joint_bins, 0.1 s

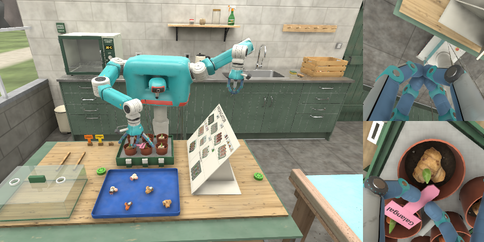R joints 83 15 -76 58 84 -84 -118, 524 -17 89, 1 0 -100, -100 5 -1, 11, tips 0 -14 111, 89 0 114, 0 11 111, -90 0 113. L joints 56 126 -45 122 -58 90 11, 264 480 321, 0 0 -100, 99 -14 0, 0, tips 0 7 122, 8 0 123, 0 -7 123, -8 0 123. Torso joints 536. Base. Camera 1412 316 692, -89 -10 -45, -12 99 2

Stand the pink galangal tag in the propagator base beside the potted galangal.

128 128 128 128 128 128 128 0 128 128 128 128 128 128 128 128 128 130 128 130 128 128 128 128 128 128 128 0 128 128 128 127 128 127 128 128 128 128 128 128 128 128 128 128
